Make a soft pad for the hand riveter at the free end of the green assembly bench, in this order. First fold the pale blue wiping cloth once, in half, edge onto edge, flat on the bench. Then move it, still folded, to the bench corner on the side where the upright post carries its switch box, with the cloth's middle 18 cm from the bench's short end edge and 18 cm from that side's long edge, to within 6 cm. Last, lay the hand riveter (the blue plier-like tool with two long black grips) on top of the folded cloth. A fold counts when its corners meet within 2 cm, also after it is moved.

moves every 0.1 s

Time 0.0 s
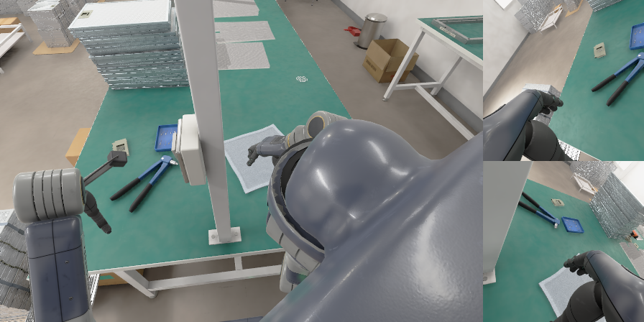C550 R516630353500600500421500562096t515488623i521606624m504606625r487607622l472604602e531633286 L415619314500600500579500438096t515512623i521394624m504394625r487393622l472396602e442619239

R500499499 L500499499
R498500506500498500500 L502500501500503500500
R496502517500495500500e506497516 L505500505500509500500
R493503530500492500500 L507501510500515500500
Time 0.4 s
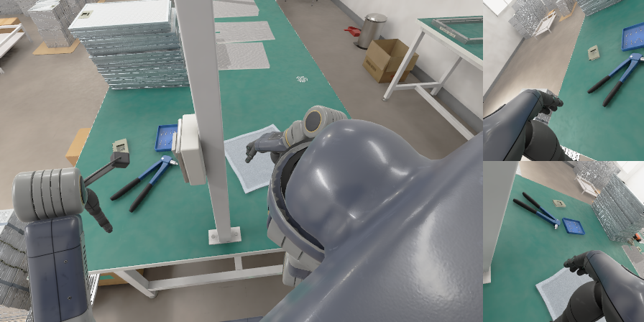C550 R515631358500600499418500558096t515488623i521606624m504606625r487607622l472604602e532632290 L416619316500600500573500431096t515512623i521394624m504394625r487393622l472396602e442619240

R490504539501489500500 L509501515500519500500
R489505544501488500500e522486536 L510502516501521500500
R489505545501487500500 L511501515501521500500
R489505544501487500500 L511501515500521500500
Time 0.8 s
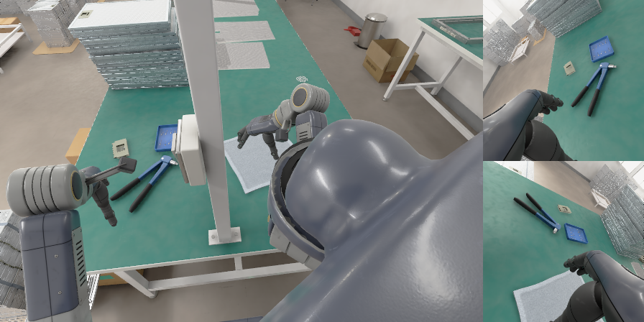C550 R510634378500600499409501541096t515488623i521606624m504606625r487607622l472604602e541626306 L420620324500600500547500412096t515512623i521394624m504394625r487393622l472396602e441618240

R489505544501488501500 L511501515500522500500
R490504539501489501500 L509502513501519500500
R492503532501491500500 L507501511501515499500
R495501520501495500500 L505500506500510499500
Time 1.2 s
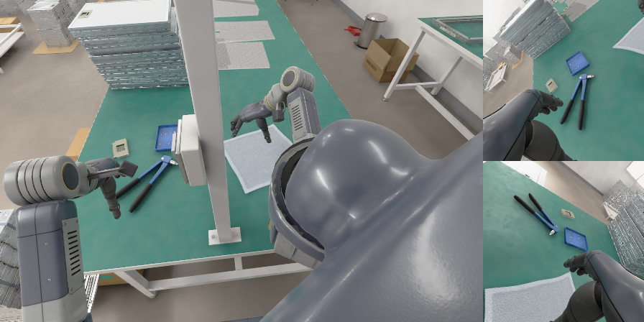C550 R506636394500600499404500527096t515488623i521606624m504606625r487607622l472604602e543617321 L424621330500600500522500403096t515512623i521394624m504394625r487393622l472396602e439616242

R499500506501498500500
R500499499 L501499498
hold
hold
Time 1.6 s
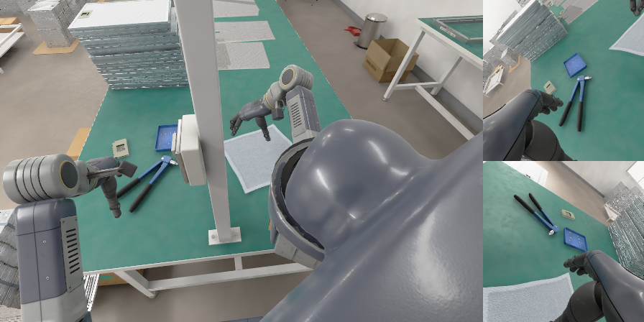C550 R505636395500600500403500526096t515488623i521606624m504606625r487607622l472604602e542616323 L424621330500600500521500402096t515512623i521394624m504394625r487393622l472396602e438615243

hold
hold
R501499498 L500499498
hold
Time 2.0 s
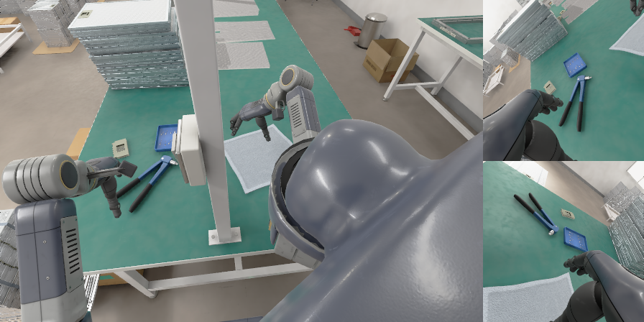C550 R506636395500600500403500526096t515488623i521606624m504606625r487607622l472604602e543616323 L424621330500600500521500402096t515512623i521394624m504394625r487393622l472396602e439615242

hold
hold
hold
R500503498e501504501 L500504499e500504500
R500510498e501511501 L500511498e500512500
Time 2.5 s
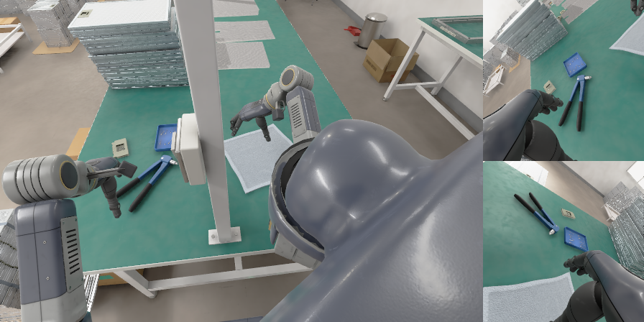C550 R506636395500600500403500526096t515488623i521606624m504606625r487607622l472604602e543615323 L424621330500600500521500402096t515512623i521394624m504394625r487393622l472396602e438615243

R500518499e501517501 L501518498e500518500
R500523499e500520500 L500522499e501521499
R500524499e499521499 L500524499e501522499
R500522498e499521500 L500522499e500521499
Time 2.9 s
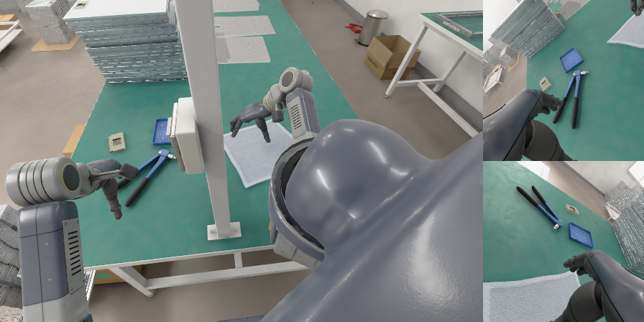C550 R506638395500600500403500526096t515488623i521606624m504606625r487607622l472604602e543615322 L424623330500600500521500402096t515512623i521394624m504394625r487393622l472396602e439615242

R500519498e499520501 L501520499e500520500
R501518499e500519501 L500518498e500520500
R500518499e500519501 L500518498e500519501
R500518499e500519501 L500518499e500519501
